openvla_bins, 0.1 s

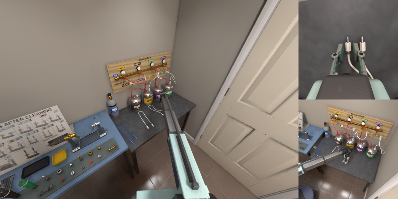R 194 154 1170, 19 91 36, -84 34 -42, 28. Head -4 38. Camera 865, 0 -79 -62

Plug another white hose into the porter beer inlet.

128 128 128 128 128 128 0 128 128
